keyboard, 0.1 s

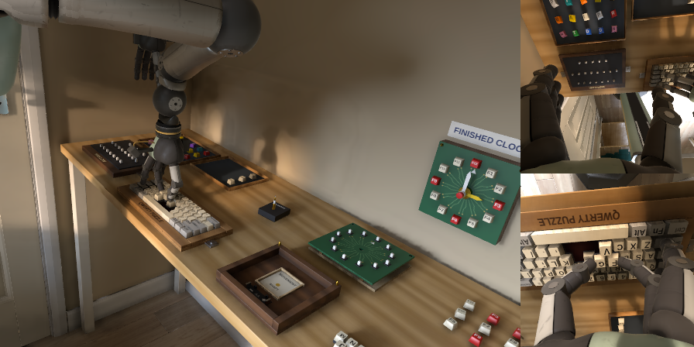R -187 452 897, -2 100 1, -66 -2 75, 29, tips 0 -25 145, 23 78 146, 0 22 146, -23 79 145. L -296 235 1178, 0 100 0, 53 0 -85, 126, tips 0 76 145, 23 -74 147, 0 -74 147, -23 -74 147. Base. Camera 1317, 5 39 92, 99 -12 0

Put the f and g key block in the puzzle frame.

R> x14 thumb 0 -5 1 middle 0 5 2
